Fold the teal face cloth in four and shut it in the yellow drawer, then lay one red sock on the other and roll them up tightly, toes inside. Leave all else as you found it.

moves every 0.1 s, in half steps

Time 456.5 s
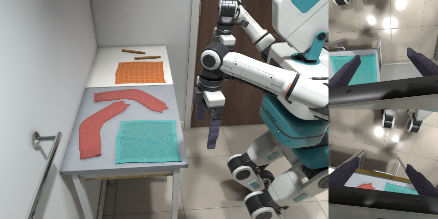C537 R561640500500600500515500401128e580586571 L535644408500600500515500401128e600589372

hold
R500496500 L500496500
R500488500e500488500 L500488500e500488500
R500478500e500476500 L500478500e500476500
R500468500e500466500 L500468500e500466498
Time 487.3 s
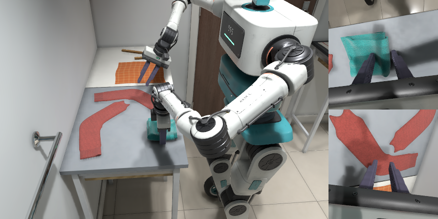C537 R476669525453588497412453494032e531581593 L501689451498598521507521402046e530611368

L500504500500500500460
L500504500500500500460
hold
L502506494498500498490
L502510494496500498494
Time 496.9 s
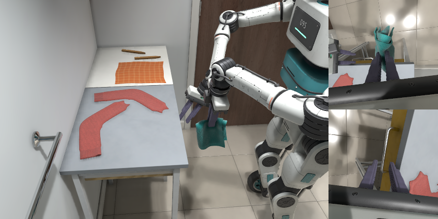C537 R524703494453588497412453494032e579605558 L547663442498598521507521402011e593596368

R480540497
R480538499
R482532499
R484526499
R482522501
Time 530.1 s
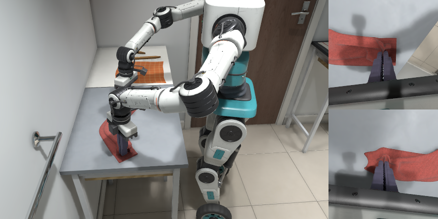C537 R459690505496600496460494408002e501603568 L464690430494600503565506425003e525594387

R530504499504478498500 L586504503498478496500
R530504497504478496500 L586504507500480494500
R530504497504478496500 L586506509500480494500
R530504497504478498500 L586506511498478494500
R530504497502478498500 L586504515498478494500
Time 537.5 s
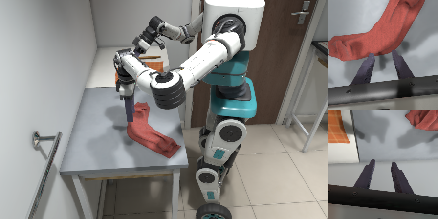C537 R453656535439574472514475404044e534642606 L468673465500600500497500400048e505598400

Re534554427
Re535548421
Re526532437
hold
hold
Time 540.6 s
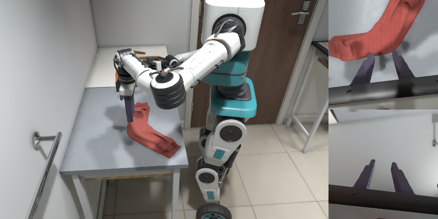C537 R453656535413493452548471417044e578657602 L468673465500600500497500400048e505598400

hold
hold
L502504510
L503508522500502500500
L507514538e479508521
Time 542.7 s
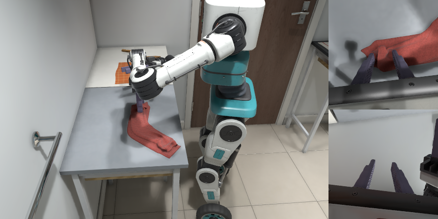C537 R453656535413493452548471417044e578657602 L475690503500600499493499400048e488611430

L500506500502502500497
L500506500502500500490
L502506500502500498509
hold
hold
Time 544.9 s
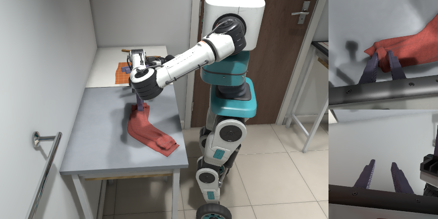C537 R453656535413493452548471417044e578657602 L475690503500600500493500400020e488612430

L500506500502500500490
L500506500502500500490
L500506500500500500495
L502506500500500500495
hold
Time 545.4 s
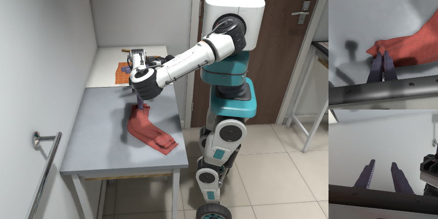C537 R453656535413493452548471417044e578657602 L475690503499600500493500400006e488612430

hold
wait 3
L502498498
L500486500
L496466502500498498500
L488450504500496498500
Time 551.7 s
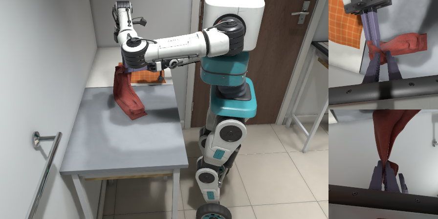C537 R453657535413493452548471417006e578657602 L459647527493599511548513413018e480595447

L536544437522500511500
L530558445522500509500
L524570451520500509500
L521578455518500509500e559536412
L521580457516500509500e563528418
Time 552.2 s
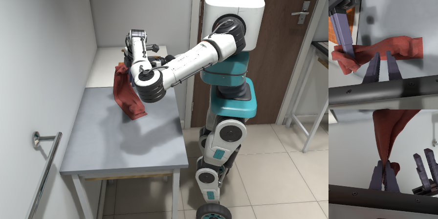C537 R453656535413493452548471417006e578657602 L467664512483594531545535418018e493607417

L519578457516500511500e566524426
L517574459516500509500
L515566466514502506500
L509554478510502506500
L504540488
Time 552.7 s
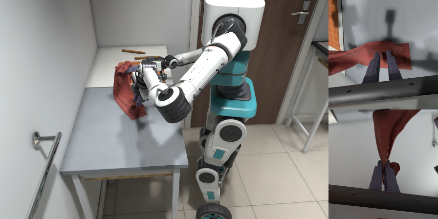C537 R453656535413493452548471417006e578657602 L471683502476587543541549423018e509612402

L500530498502498500500
L498520502
L498512504500500500500
L498508502
hold
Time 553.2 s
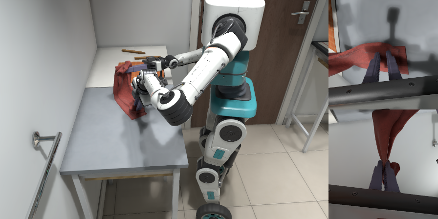C537 R453656535413493452548471417006e578657602 L471688502476586544541550424017e510614402

hold
hold
R500500500461498479500 L510504490
R500500500421494459500 L523504483
R500498498407492453500 L529504481
R500500500405492453500 L527504483
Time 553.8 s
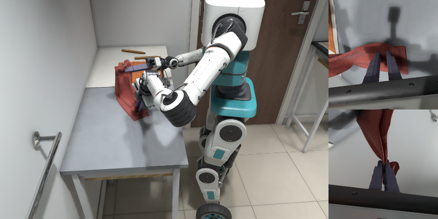C537 R453656535412492452538426444006e578657603 L474687500476586544541550424017e513613400

R498500502408492451500 L520504489
R498500500410492451500 L518504497
R500500500408492451500 L508504504
R500500500408494451500 L498504512
R500500500408494451500e494498508 L491504518
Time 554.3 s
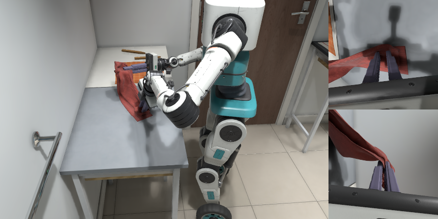C537 R453656535412491454495404528006e576656605 L477687500476586544541550424017e513614399

R500500500408494451500 L489504518
R498500502407494453500 L489504518
R500498500407494453500 L489504518
R500500500408494451500 L489504518
R500500500407494453500 L489504518e483504517
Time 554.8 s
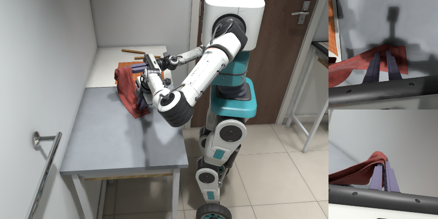C537 R453656535410493456460471587006e575655608 L474687505476586544541550424017e510616403

R498500500405496453500 L489504518
R498500502405496453500 L489504520
R500500500405494453500 L491504520
R500500500405494453500e515510480 L489504518
R500500500405496453500 L489504518
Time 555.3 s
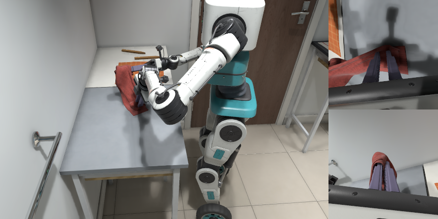C537 R453657535410495457464565567006e576656606 L472687510476586544541550424017e506618408

R500498500407496453500e517510475 L489504520
R498498500407496453500 L489504520
R498500500405496453500 L487504520
R500500502405496453500 L487506520
R500498500407496453500 L489506522
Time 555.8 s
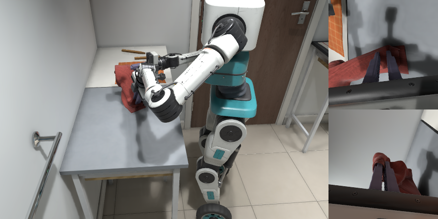C537 R453657535410497457504599486006e579658601 L468687515476586544541551424017e503620413

R498498500408496451500 L489506522
R498498500406496451500 L489506522
R500498500405498453500 L487506520
R500498500405498453500 L489504520
R500498500408496451500 L498490506
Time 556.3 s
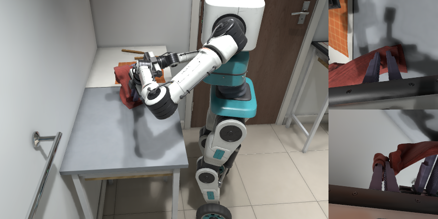C537 R453657535410500456540541418006e579658601 L465687522476586545541551424017e499622419

R500498500408496451500 L506468488
R502502500408498451500 L507436474e497462472
R502502500408498451500 L505414468e497452466
R500502500408498449500 L493404466e497448468
R500502500408498449500 L481402467e495446474
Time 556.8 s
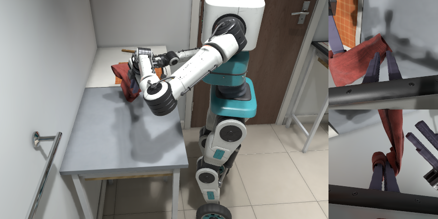C537 R453656535412501453539445426006e579657602 L465669515476586544541550424018e499612412

R500500500410498449500 L473402477
R500500500410498449500 L470404489
R500500500408498449500 L470408513
R500502500408498449500 L471416533
R500502500410498449500 L479436535
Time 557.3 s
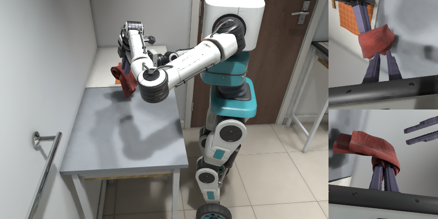C537 R453656535413501450498400501006e579657602 L458643515476587544541550424018e493601415

R500500500410498449500 L485458526
R500500500410498447500 L492478514
R500500500410498447500
R500500498410498447500
R500500498410500447500e507506482
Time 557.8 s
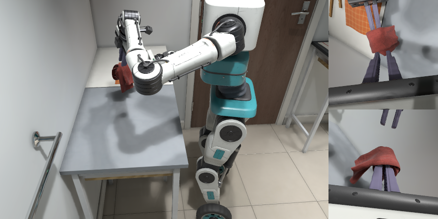C537 R453657535415500448455448573006e579658601 L456638519476587544542550424018e490599419

R500500500410498447500
R500500500418498451500e513508468
R500498500449498468500
R502500500482500489500
hold
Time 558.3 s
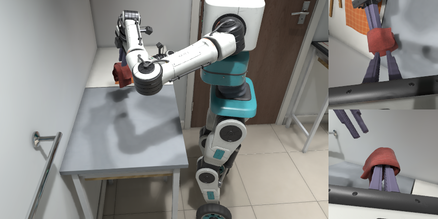C537 R453656535415499447447512584006e581659596 L456638519476587544542550424018e490599419

hold
hold
hold
hold
hold
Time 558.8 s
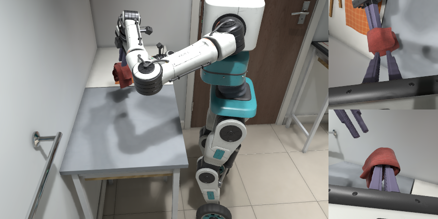C537 R453656535415499447447512584006e581659596 L456638519476587544542550424018e490599419

hold
hold
hold
hold
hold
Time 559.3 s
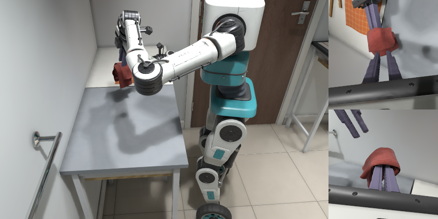C537 R453656535415499447447512584006e581659596 L456638519476587544542550424018e490599419

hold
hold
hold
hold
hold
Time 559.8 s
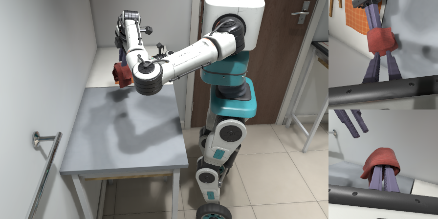C537 R453656535415499447447512584006e581659596 L456638519476587544542550424018e490599419

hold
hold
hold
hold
L500502502500500500540
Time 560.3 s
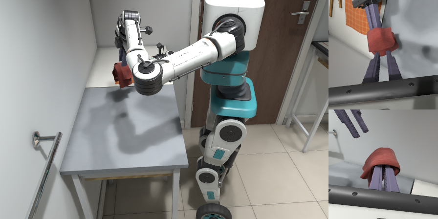C537 R453656535415499447447512584006e581659596 L456638519476587544542550424018e490599419

L498506504500500500540
L496512508500500500540
L494516512500500500540
L494516514500500500540
L492518514500500500535
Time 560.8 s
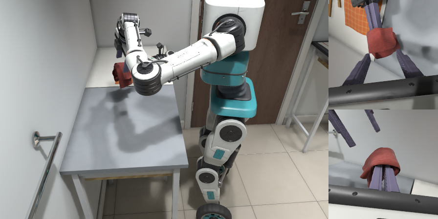C537 R453656535415499447447512584006e581659596 L454641521476587544542550424082e489600421

L489522516
L491526518
L491532520e496510514
L487538522e495512516
L487542526e495518520
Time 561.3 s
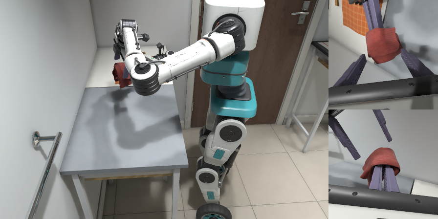C537 R453656535415499447447512584006e581659596 L452649526476587544542550424096e488604426

L485544526e495518522
L487542524
L487536520
L491528516
L494518510
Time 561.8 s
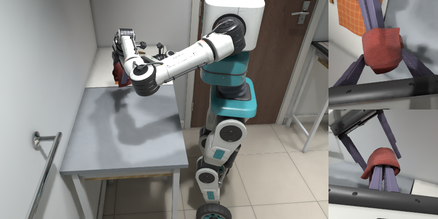C537 R453656535415499447447512584006e581659596 L448660532476587544542550424096e487608431

L498508504
hold
hold
L500500500
hold
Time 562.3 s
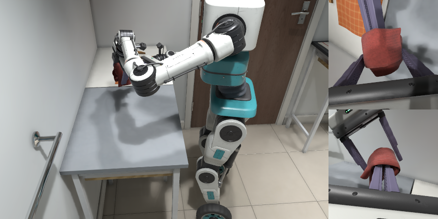C537 R453656535415499447447512584006e581659596 L448661533476587544542550424096e487609432

hold
hold
hold
L500500500500500500460
L500500500500500500460
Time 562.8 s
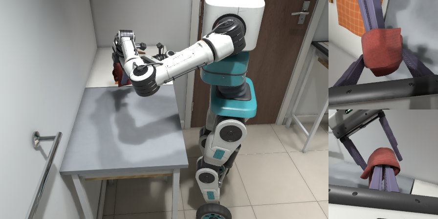C537 R453656535415499447447512584006e581659596 L448661533476587544542550424096e487609432

L500500500500500500460
L500500500500500500460
L500500500500500500490
L500500500500500500490
R498498502 L500500500500500500490
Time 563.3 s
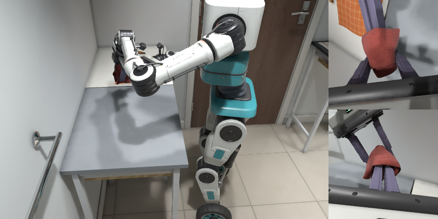C537 R453657535415499447447512584006e581659596 L448661533476587544542550424059e487609432

L500500500500500500490
L500500500500500500490
L502502498500500500490
L504502498500500500490
L502502498500500500490
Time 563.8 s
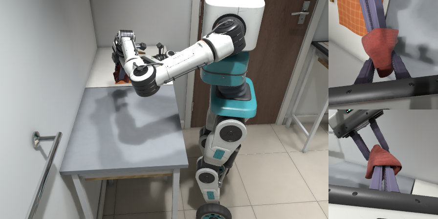C537 R453657535416499446447512584006e581659596 L448660533475586544542551425035e487609432

L502502500498502498490
L504502500498502498490
L504502500500500500490
L504502500500500500490
L504502500500502500490
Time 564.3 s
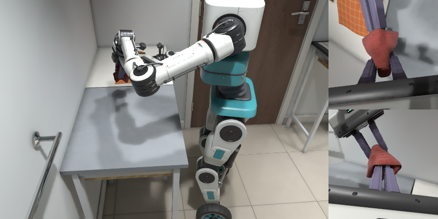C537 R453657535416499447447511584006e581659596 L447660533475586544542550424029e487609432

L504502500500502500490
L504502500500502500490
L504502500500502498490
L504502500500500498490
hold
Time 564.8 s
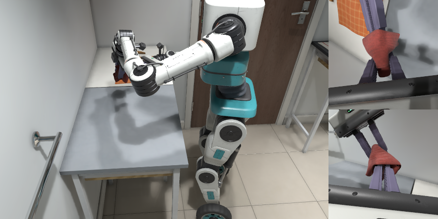C537 R453657535416500446447511584006e581659596 L447660533476587544542550424027e487609432

L506502500500502500490
L506502500500502500490
L506502500500502500490
hold
hold
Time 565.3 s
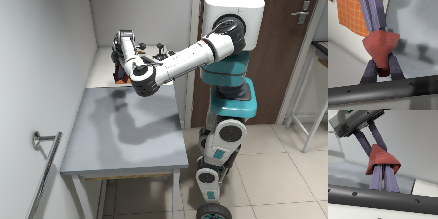C537 R454657535416500446447511584006e581659596 L447660533475586544541550424024e487609432

L506502500500500498490
L506502500500500498490
L506502502500502498490
hold
L506502500500502500490
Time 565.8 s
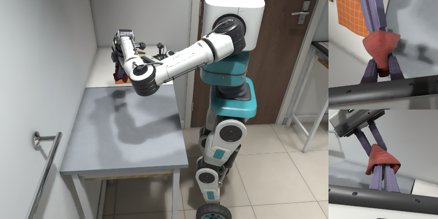C537 R454657535416500446447511584006e581659596 L447660533476587543542550424022e486609432

L506502500500500500490
L506502500502500500490
hold
hold
L506504502500502498500
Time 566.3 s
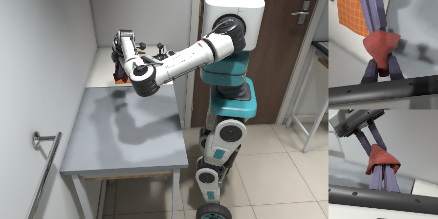C537 R454657535416500446447511584006e581659596 L447660533475586544542550424022e487609432

hold
L506502500
R494496502496502500510
R494496502498502500507
hold
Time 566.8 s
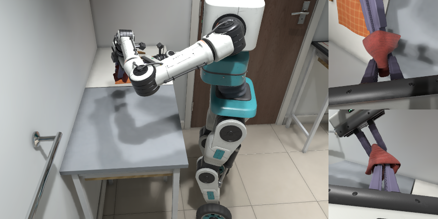C537 R453657535416500446446511584006e581659596 L447660533476587543542550424022e487609432

hold
R496498502 L506502502500502500490
R496498502498502500497 L506502502500502500490
L506502502500502500490
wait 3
R498498502
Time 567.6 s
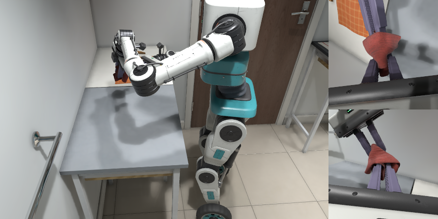C537 R453657535415500447447512584011e581659596 L447660533475587544541550424020e487609432

R504498506498502500503 L502502498
R512498510 L498502496
R525498519 L488502490
R539498529 L479502481
R547500532500500500497 L479502479500500500491
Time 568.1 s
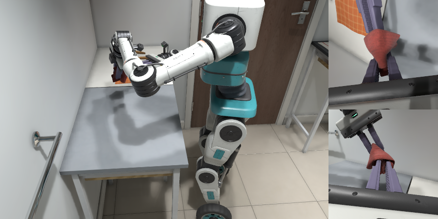C537 R460657540415499447448512584014e587657600 L445661530476587544541550424018e487609431

R547500530 L485506480498500498491
R545500525 L497518468494498496491
R541500523 L511532456488500494500
R533498519 L526544447482500491500
R524498515 L532552443478500487500
